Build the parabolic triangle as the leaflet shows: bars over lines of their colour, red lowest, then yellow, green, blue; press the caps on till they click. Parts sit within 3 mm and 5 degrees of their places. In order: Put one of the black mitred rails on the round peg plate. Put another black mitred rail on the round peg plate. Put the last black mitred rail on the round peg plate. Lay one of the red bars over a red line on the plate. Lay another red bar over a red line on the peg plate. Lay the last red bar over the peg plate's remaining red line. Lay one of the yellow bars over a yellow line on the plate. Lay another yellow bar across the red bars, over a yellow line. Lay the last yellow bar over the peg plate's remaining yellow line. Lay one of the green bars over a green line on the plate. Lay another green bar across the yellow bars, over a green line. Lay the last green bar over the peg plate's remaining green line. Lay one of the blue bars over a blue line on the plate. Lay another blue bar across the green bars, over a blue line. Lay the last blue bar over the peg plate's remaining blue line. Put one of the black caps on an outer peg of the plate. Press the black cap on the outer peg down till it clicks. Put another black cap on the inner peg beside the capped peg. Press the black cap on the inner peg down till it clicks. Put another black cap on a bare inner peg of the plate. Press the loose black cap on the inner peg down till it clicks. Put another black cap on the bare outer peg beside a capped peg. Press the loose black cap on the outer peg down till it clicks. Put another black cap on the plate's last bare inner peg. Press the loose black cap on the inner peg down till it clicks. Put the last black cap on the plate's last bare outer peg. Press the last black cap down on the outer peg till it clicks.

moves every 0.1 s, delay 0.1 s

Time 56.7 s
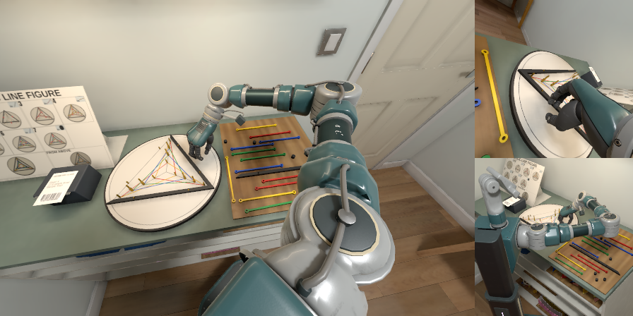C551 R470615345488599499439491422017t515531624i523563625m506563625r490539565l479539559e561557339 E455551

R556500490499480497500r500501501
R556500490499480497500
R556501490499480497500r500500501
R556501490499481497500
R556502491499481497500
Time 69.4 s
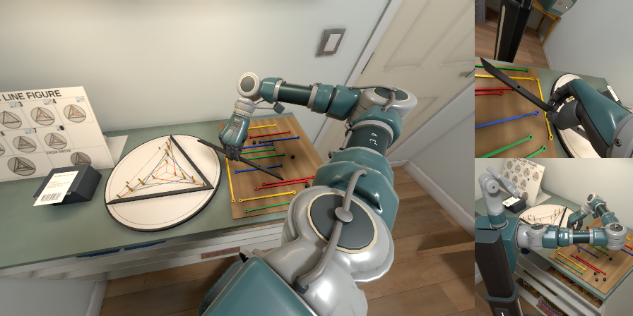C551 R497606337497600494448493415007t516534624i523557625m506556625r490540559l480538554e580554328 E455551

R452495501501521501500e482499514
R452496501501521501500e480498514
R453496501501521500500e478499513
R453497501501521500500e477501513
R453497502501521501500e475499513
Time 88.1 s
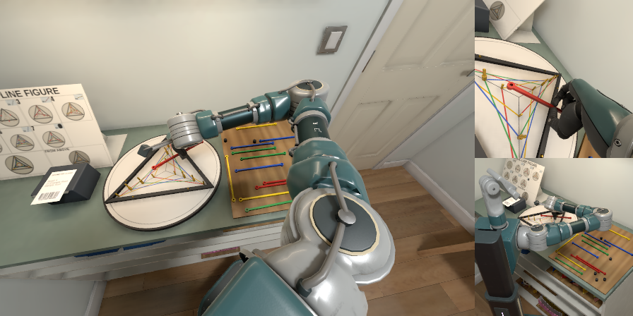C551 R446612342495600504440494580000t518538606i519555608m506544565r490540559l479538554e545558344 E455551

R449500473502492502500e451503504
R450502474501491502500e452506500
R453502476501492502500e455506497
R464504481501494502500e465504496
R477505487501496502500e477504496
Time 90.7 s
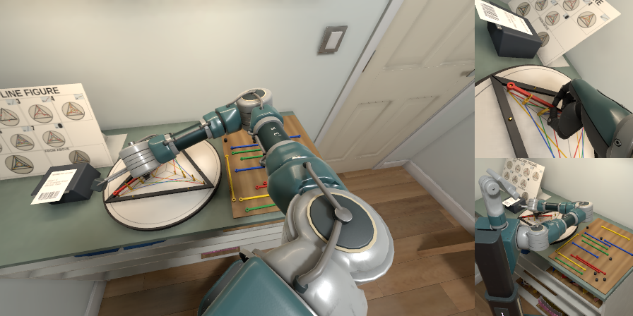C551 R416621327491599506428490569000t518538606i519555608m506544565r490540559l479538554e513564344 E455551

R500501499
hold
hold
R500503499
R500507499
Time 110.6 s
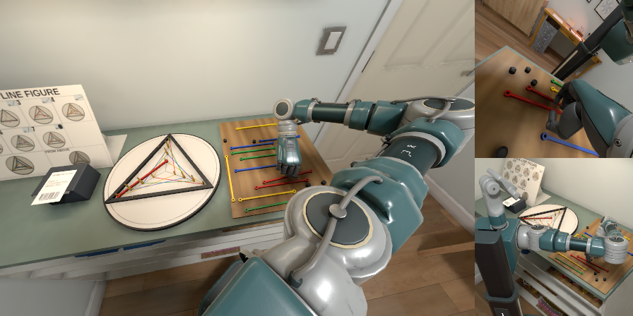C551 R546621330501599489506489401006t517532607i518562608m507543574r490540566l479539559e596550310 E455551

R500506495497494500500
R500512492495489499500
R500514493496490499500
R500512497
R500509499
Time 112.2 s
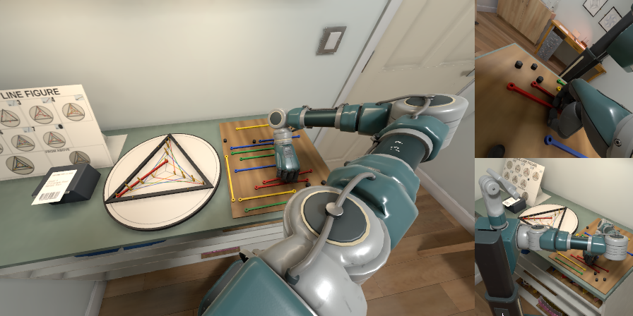C551 R547628328504599484517483403000t517537606i519556608m507543574r490540566l479539559e593551314 E455551

Rt501508495i502491494m500500498r500501498l500500498
Rt502514490i503486489m500500497r500500497
Rt502516490i503484489m500500497l501500497
Rt502517489i503483489m500500497r500500497
Rm500500497r500500497l501501498
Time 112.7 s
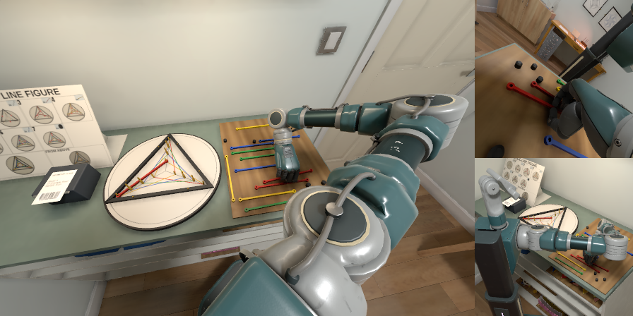C551 R547628328504599484517483403000t518538606i519554607m507543571r490540564l479539557e594551314 E455551

Ri503483489m500500497r500500497l500500498
Rm500500497r500500497l500500498
Rl501498499
Rm500500498
R499502499
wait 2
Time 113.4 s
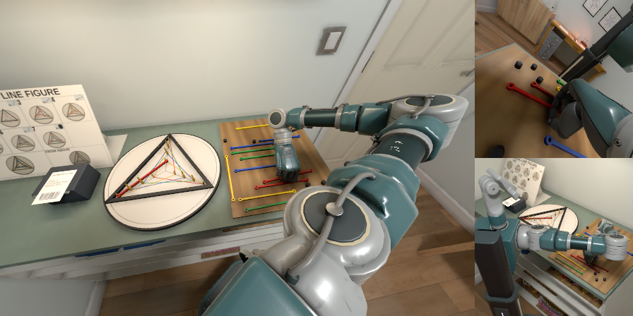C551 R547628328504599484517483403000t518537606i519554608m507543566r490540559l480538554e593551314 E455551

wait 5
R499500499
R499497499
R499492499e503503497
R500488499
R500486499
R500486499
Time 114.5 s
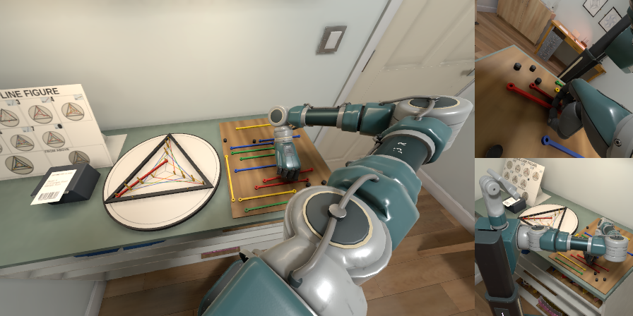C551 R547625328504599484517484403000t518537606i519554608m507543566r490540559l480538554e594551313 E455551

R499487499
R499488499
hold
R500497498
hold
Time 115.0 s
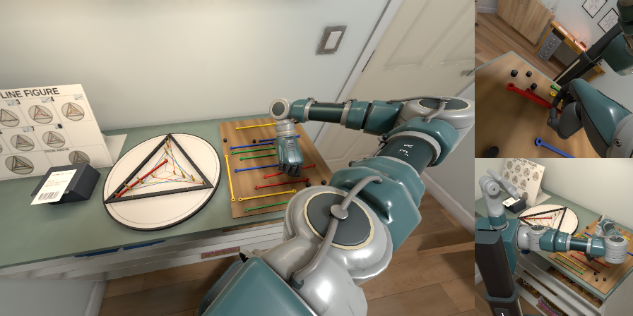C551 R546619328503599485517484403000t518537606i519554608m507543566r490540559l480538554e596551311 E455551

hold
R491497499500504500500
R479494498500507500500
R463492498500511500500
R451491497500514500500
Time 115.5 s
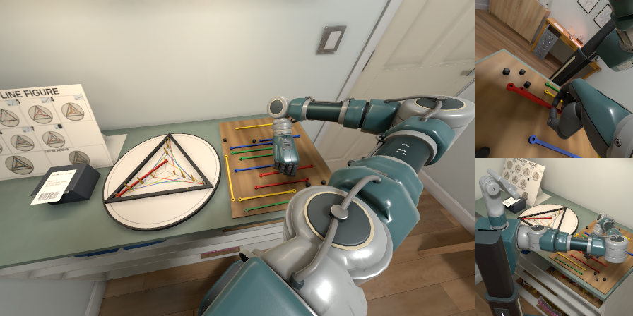C551 R541617328503599484510484402000t518537606i519554608m507543566r490540559l480538554e595551312 E455551

R444492496501515500500
R442492496501514500500
R442493496501512500500
R443493496501510501500
R443493496501507501500
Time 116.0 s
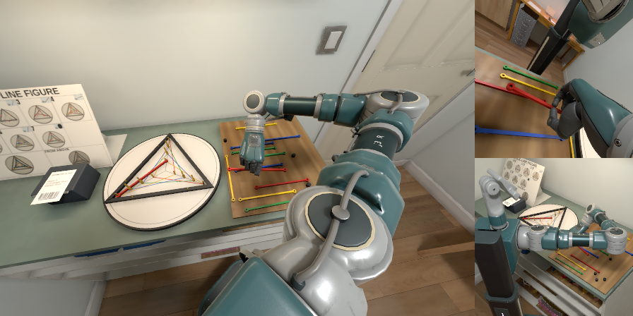C551 R513614326500599485487485402000t518537606i519554608m507543566r490540559l480538554e585554323 E455551

R443494496501506500500
R442494495501505500500e463503525
R443495495501504501500e460501523
R444496496501503501500
R444498496501502500500
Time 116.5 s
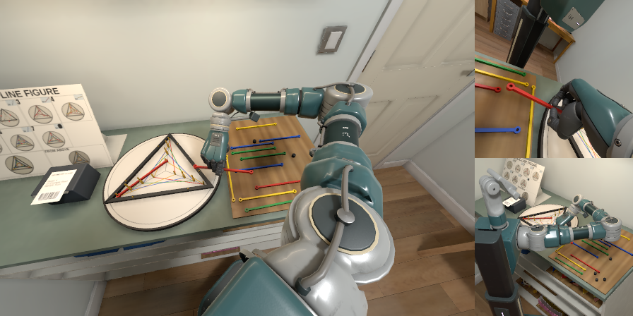C551 R484611324499599486478486403000t518537606i519554608m507543566r490540559l480538554e566556337 E455551

R443499496502501500500
R443501495
R445503495e450503510
R448504496501501501500e450501507
R460504497
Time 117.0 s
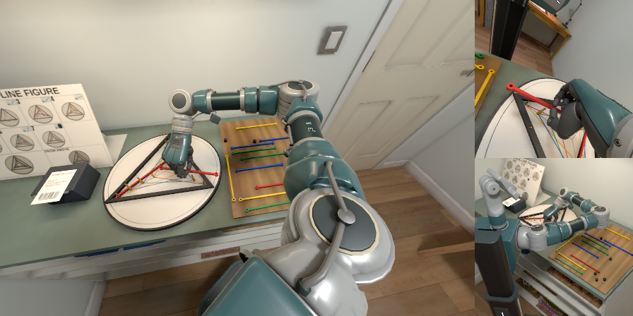C551 R455612323500599487477487404000t518537606i519554608m507543566r490540559l480538554e540559345 E455551

R474504497
R487503498501500500500
hold
R499500499
hold
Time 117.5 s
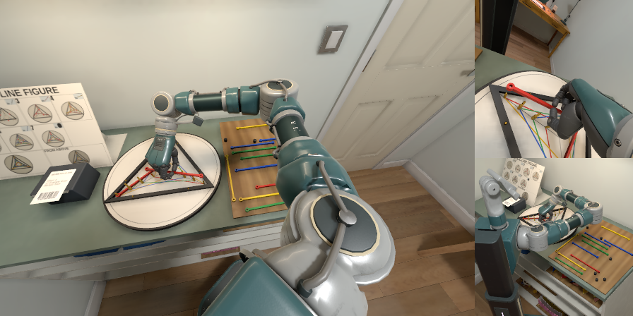C551 R446613322500599488476488404000t518537606i519554608m507543566r490540559l480538554e528559346 E455551

hold
R501501498
R502502498500501500500
R501506498
R501510499
R500512499
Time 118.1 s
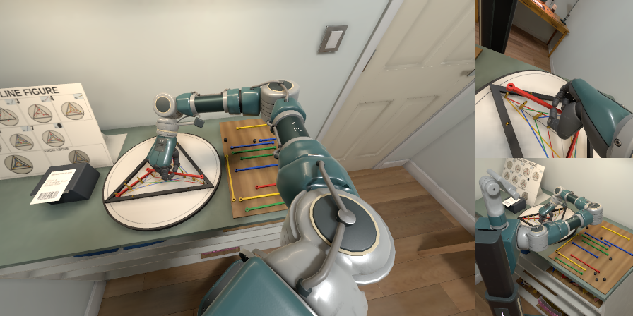C551 R446615322499599488476488404000t518537606i519554608m507543566r490540559l480538554e528559346 E455551

R500510499
hold
R500502499
hold
hold
R500499498
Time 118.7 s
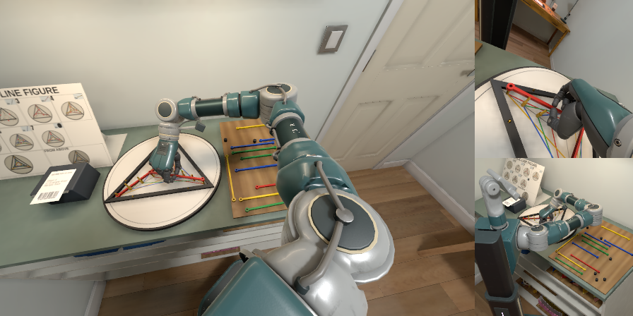C551 R446618322499599488476488404000t518537606i519554608m507543566r490540559l480538554e528561345 E455551

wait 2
R500501498500499500500
R500502498
R500504498
R500504499
R500504499
R500503499
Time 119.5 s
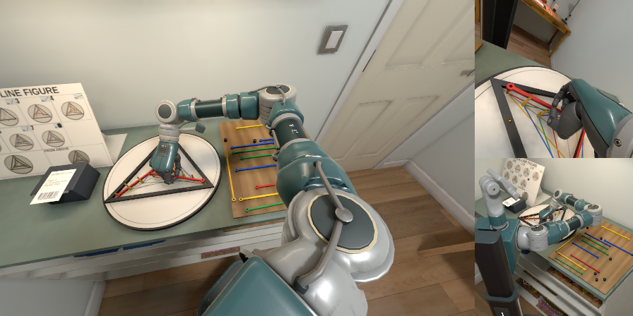C551 R446620322499599488476488404000t518537606i519554608m507543566r490540559l480538554e528562345 E455551

hold
hold
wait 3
R501500498
hold
hold
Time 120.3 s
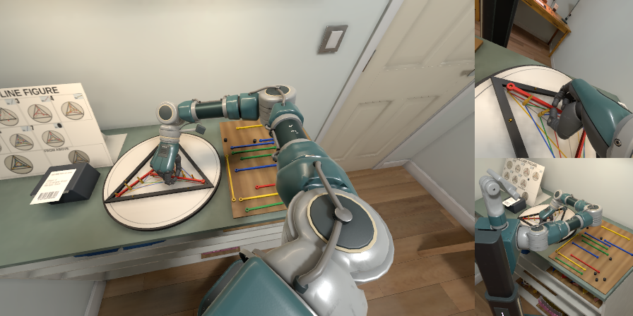C551 R446621322499599488476488404000t518537606i519554608m507543566r490540559l480538554e528562345 E455551

hold
R500503498
R501507498
R501510498
R500510498
hold
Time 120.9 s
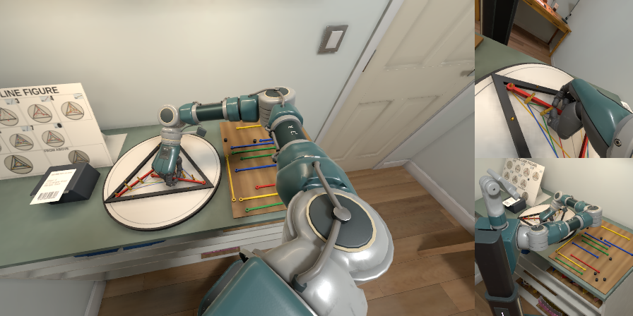C551 R446623322499599488476488404000t518537606i519554608m507543566r490540559l480538554e528564345 E455551

hold
R501500498
hold
Rt501513492i502487492l500500501
Rt501505498i501495498l500500501
Rt500499500i500501500l501500500
Rt500498500l500500499
Rt500498500i499503500
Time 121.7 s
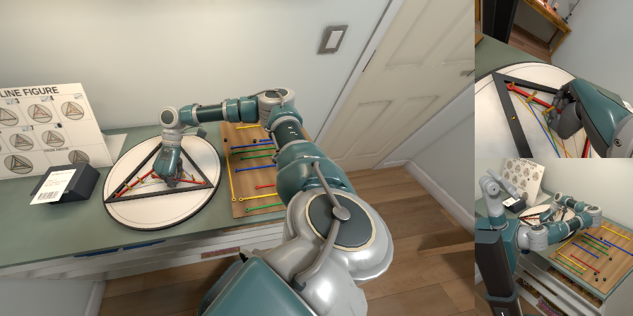C551 R446624322499599488476488404000t517536607i519554608m507543566r490540559l479538554e528564345 E455551

R500500499t500498500i499503500
Rt500495500i499507500m500500501r500500501l501500501
Rm500500505r500500503l500500503
Rt500498500m500500506r500500504
Rm500500506r500500504l500500502
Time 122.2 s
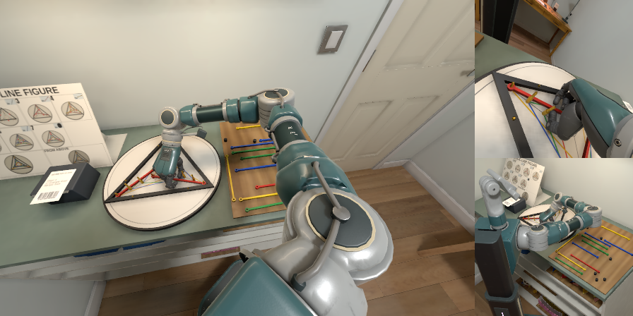C551 R446625322500599488476488404006t517531606i518561608m507543569r490540561l479538555e528564345 E455551

Rr500501503l501500502
Rm500500503r500500502
Rr500500502
Rl500501501
hold
R500499499
R500495499l500500501
R500490499l500500501
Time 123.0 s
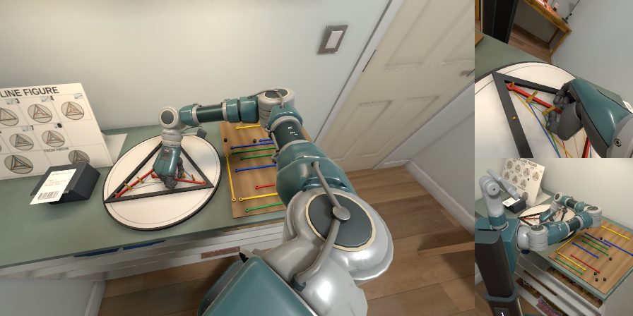C551 R446625322499599488476488404006t517531606i518562608m507543574r490540566l479539559e528564345 E455551

R500483498e501490501
R500477498
R500470498
R501468498
R508479498
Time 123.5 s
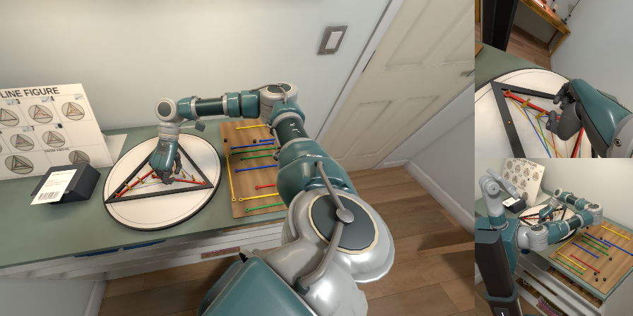C551 R446616322499599488476488404006t517531607i518562608m507543574r490540566l479539560e529560346 E455551

R518493498500498500500
R534502498500497500500
R545502498500496500500e539497496
R552502498500495500500e546496493
R552502498500495500500e543496491
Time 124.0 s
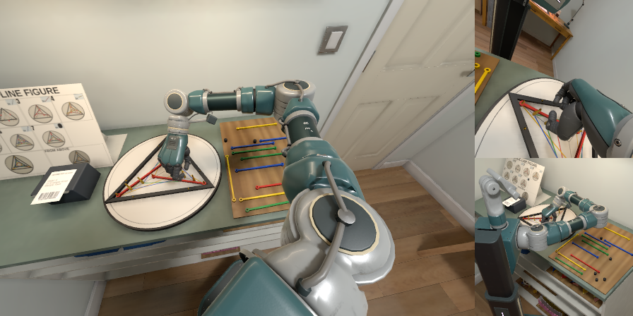C551 R459611322499599488480488403006t517531607i518562608m507543574r490540566l479539560e540558345 E455551

R552504497500495500500
R551504497500495500500
R552504497500495499500
R552504498500495499500
R552505498500495500500
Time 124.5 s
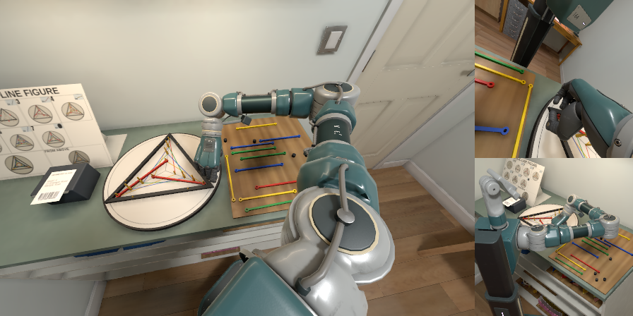C551 R485613321500599489489489401006t517531607i518562608m507543574r490540566l479539560e563557338 E455551

R552505498500495500500
R552505498500495499500
R552506498500495499500
R551506497500495500500
R551507497500495500500
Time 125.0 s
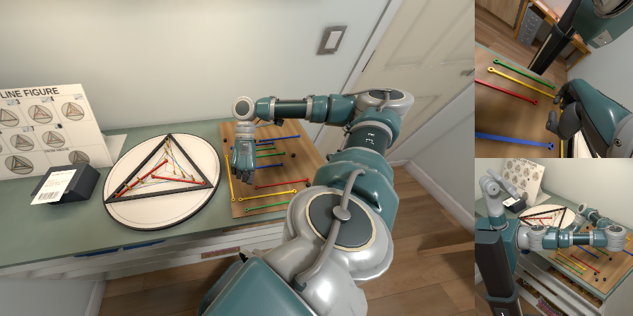C551 R512616321500599489497489401006t517531607i518562608m507543574r490540566l479539560e583555325 E455551

R551508497500495499500
R549508498500495499500
R538507498500496499500
R526506499e512500485
R512504499500499500500e505501492
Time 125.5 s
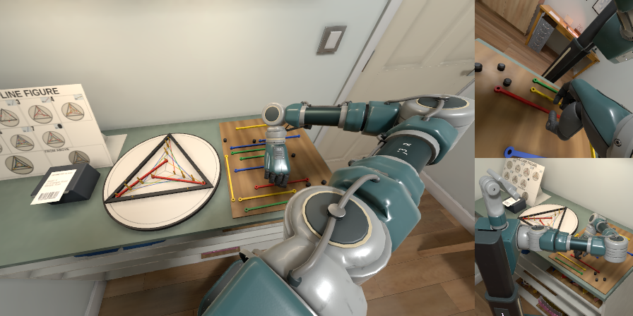C551 R536620320501599489505489401006t517531607i518562608m507543574r490540566l479539560e595550311 E455551

hold
hold
hold
hold
hold
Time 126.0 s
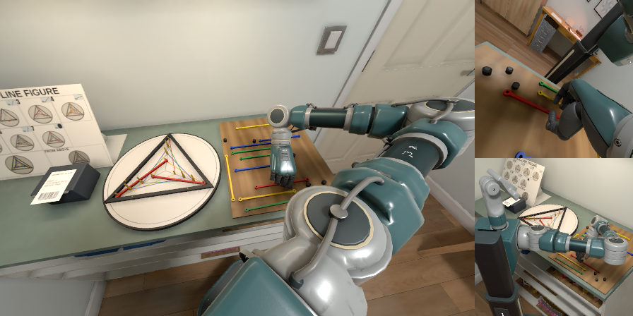C551 R539621320501599489506489401006t517531607i518562608m507543574r490540566l479539560e597550309 E455551

R500506499500499499500
R500513499
R500515500
R500512500
R500509499
R500507499
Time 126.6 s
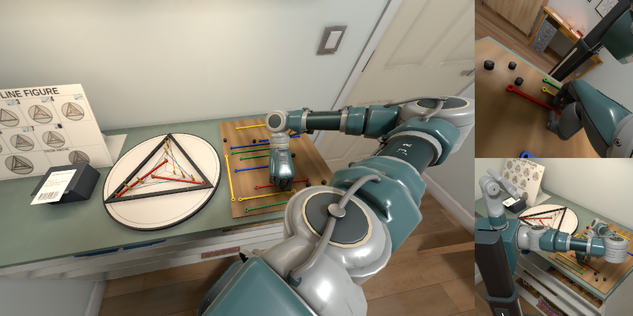C551 R539626321502599488507488401006t517531607i518562608m507543574r490540566l479539560e596551311 E455551

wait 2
Rt500500501
hold
Rt501502501i500497500
Rt500504501i500495500
Ri500495500
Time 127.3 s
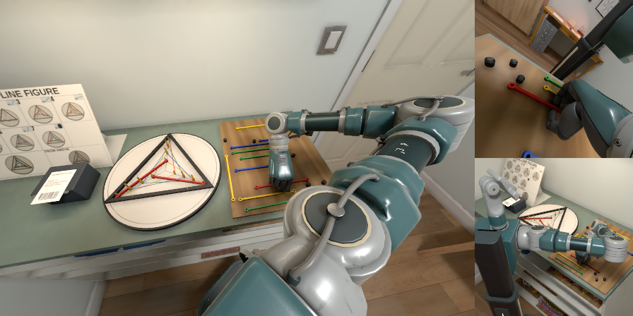C551 R540627321502599489507488401004t517533606i518560608m507543574r490540566l479539560e595551312 E455551

Rt500504500i500495500
Ri501495500
Ri501495500
Rt501500500i500498499
Rt501504497i501494496m500500499r500500499l500500499
Rt502512493i503488492m500500497r500500497l500500497
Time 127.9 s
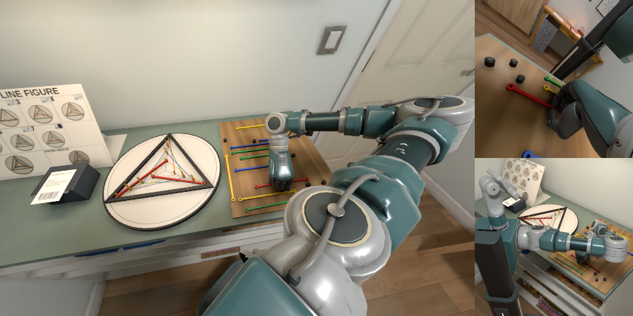C551 R539628321502599489507489401000t517536606i519554609m507543574r490540566l479539560e595551312 E455551

Rt503517490i504484489l501500497
Rm500500497r500500497
Rt503518490i504483489m500500497r500500497l501501497
Rm500500497
Rm500500497r500500497
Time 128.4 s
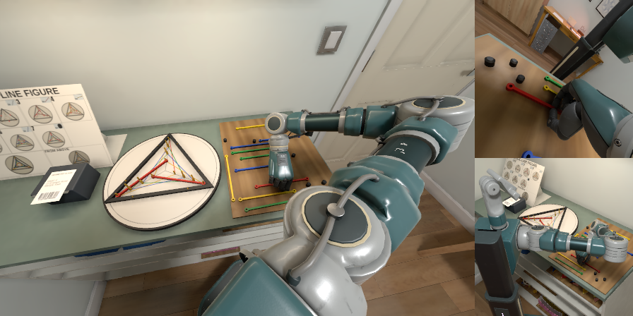C551 R540628321502599489507488401000t517536606i519553608m507543570r491540562l479539556e595551312 E455551

Ri504484488m500500497r500500497l500500498
Rl501498500
hold
hold
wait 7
R500498499
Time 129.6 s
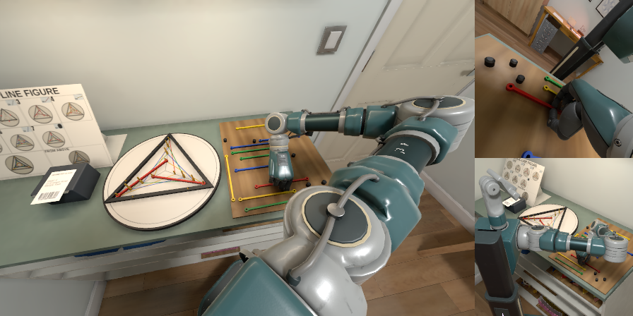C551 R540628321502599489507488401000t517536606i519553608m507543566r491540558l480538554e595551312 E455551

R500496499
R499492499
R499488498
R499486498
R500486498
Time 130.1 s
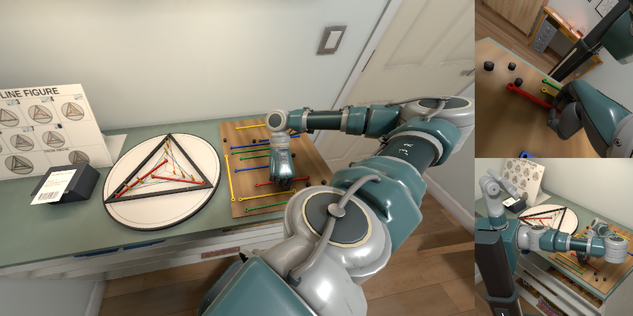C551 R539624320502599489507489401000t518536606i519553608m507543566r491540558l480538554e596550311 E455551

R500487499
R500488499
hold
R499497499
hold
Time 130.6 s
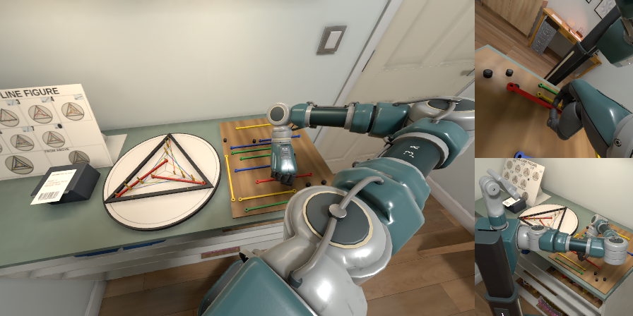C551 R539619320502599489507489401000t518536606i519553608m507543566r491540558l480538554e597550309 E455551

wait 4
R499500500
hold
hold
hold
R498498503500503500500
R496497507500508500500
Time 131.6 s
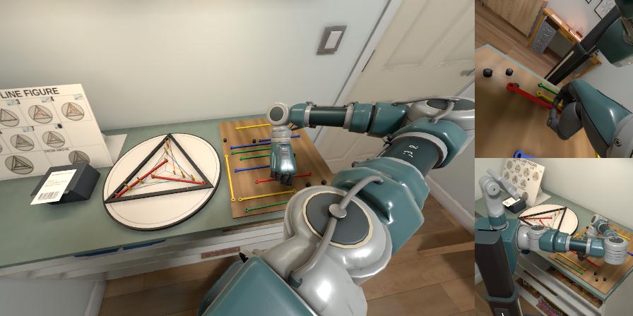C551 R539619321502599489507488401000t518536606i519553608m507543566r491540558l480538554e597550309 E455551

R493497514500513500500
R491496519500518500500
R489496522500520500500
R488497522501521500500
R488498521501520500500
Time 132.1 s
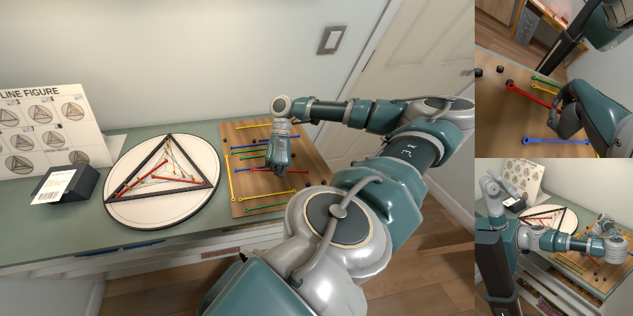C551 R536617328499599488483488402000t518536606i519553608m507543566r491540558l480538554e596550311 E455551

R489497520500520500500
R489497519500520500500
R488498518501521500500
R488498517501521500500e501503500
R488498517500520501500e501503499
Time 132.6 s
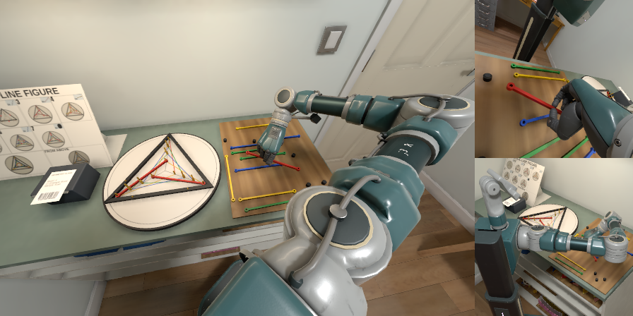C551 R529616339496599489449488415000t518536606i519553608m507543566r491540558l480538554e595551312 E455551

R488497516500520501500e501502499
R488498516501520500500
R487498515501521500500
R487498514500521500500
R487498513500520500500
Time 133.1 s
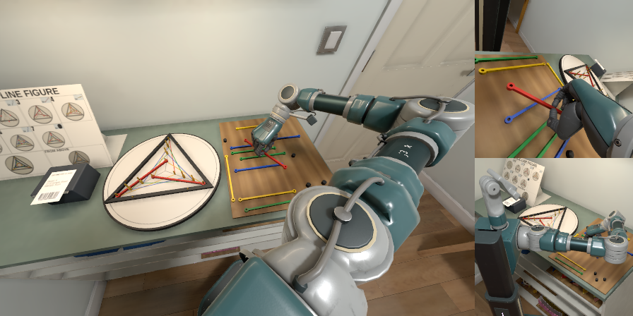C551 R523616348492599492422489438000t518536606i519553608m507543566r491540558l480538554e595552311 E455551

R487498513501520500500
R486498512501520500500
R486497512501521501500
R486497511500521501500
R486498510500520500500
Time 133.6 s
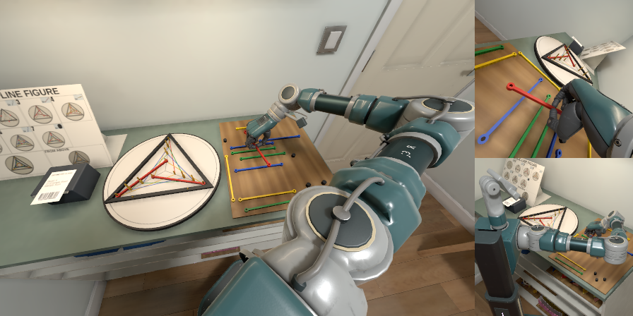C551 R516615356490599495405489470000t518536606i519553608m507543566r491540558l480538554e596551310 E455551

R485498510501520500500
R485498509501520500500
R485498508501521500500
R485498508500520500500
R484497507500520501500
